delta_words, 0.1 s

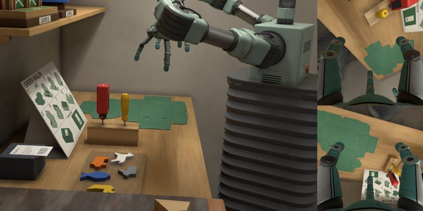R 78 228 1751, 0 100 -2, -33 -2 -94, 131, tips 0 -74 149, 63 36 150, -63 36 150. L 5 258 1540, -14 98 9, -99 -14 0, 131, tips 0 75 149, 63 -36 150, -63 -36 150. Base. Camera 1438, 1 27 96, 100 -5 0

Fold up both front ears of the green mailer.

R right 4 down 30 away 35 tipnear 1 ccw 13 tipleft 1 open 5t500499498i502501497m498501497 L right 10 down 27 away 21 cw 2 tipright 1 open 6t500501498i504497497m496497497 B500500500
